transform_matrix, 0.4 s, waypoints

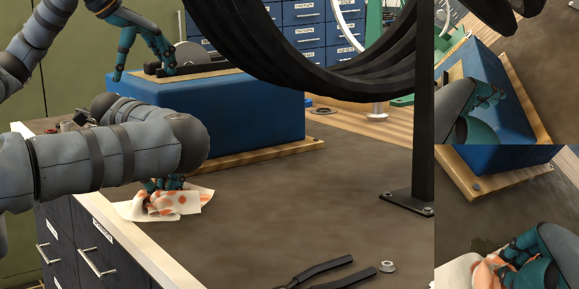R 419 144 16, 2 2 -100, 93 37 3, 0, tips 17 49 121, 24 58 126, 5 53 124, -12 49 122, -28 51 110. L 456 253 238, 0 0 -100, -100 0 0, 96, tips 15 12 123, 21 -106 124, 4 -106 125, -13 -107 122, -28 -104 102. Camera 15 -897 420, 44 86 -27, 88 -47 -5
right matrix: -0.372 0.928 0.023 0.419 0.928 0.372 0.018 0.144 0.008 0.028 -1.000 0.016; gripper: 0.000; thumb: 0.017 0.049 0.121; index: 0.024 0.058 0.126; middle: 0.005 0.053 0.124; ring: -0.012 0.049 0.122; little: -0.028 0.051 0.110
left matrix: 0.001 -1.000 -0.002 0.456 -1.000 -0.001 0.001 0.253 -0.001 0.002 -1.000 0.238; gripper: 0.096; thumb: 0.015 0.012 0.123; index: 0.021 -0.106 0.124; middle: 0.004 -0.106 0.125; ring: -0.013 -0.107 0.122; little: -0.028 -0.104 0.102

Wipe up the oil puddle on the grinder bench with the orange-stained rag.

right matrix: -0.374 0.927 0.015 0.388 0.927 0.374 0.010 0.196 0.004 0.018 -1.000 0.014; thumb: 0.021 0.078 0.102; index: 0.019 0.033 0.114; middle: 0.005 0.042 0.119; little: -0.027 0.051 0.110
left matrix: 0.002 -1.000 -0.003 0.456 -1.000 -0.002 0.000 0.254 0.000 0.003 -1.000 0.238
